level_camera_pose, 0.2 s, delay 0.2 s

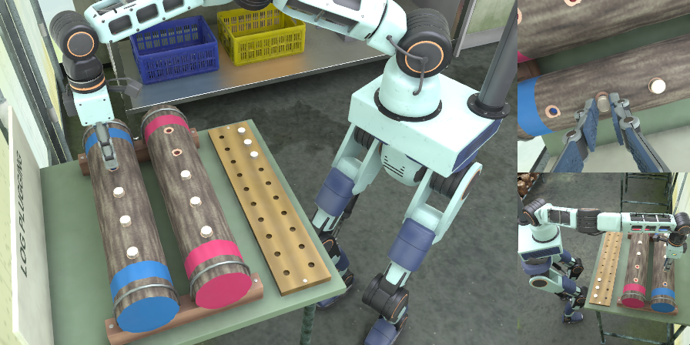R -316 716 762, 0 100 0, 34 0 -94, 18. Base. Camera 887, 0 71 70, 100 0 0
R421679441500600500534500406018 B500500500

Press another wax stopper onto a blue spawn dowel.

R421679441500600500534500406000
